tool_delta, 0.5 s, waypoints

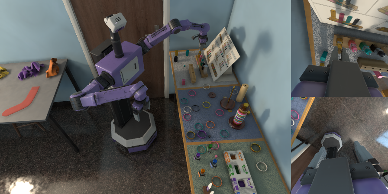R -99 950 670, 0 100 0, -59 0 -81, 94. L 418 1140 1501, 0 100 0, 2 0 -100, 14. Base. Camera 1263, -7 77 64, 100 9 0

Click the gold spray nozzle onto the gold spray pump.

R500500500 L498500513500500500486 B500500500
